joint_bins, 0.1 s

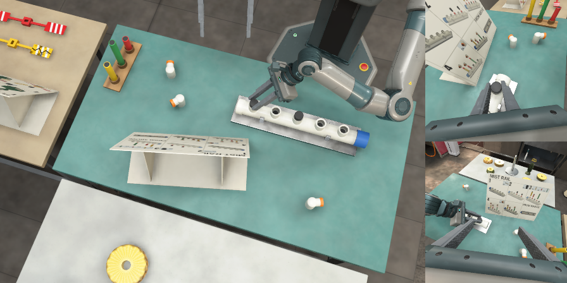R joints 92 50 -48 117 -93 98 37, 602 -235 353, 54 29 -79, 47 -88 0, 128. L joints 66 15 -60 107 -130 85 32, 656 -89 103, 45 -44 -78, -71 -71 0, 29. Torso joints 623. Base. Camera 1235 141 1476, -26 -20 -94, -51 86 -4

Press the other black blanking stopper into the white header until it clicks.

128 128 128 128 128 128 128 255 128 128 128 128 128 128 128 106 128 128 128 128
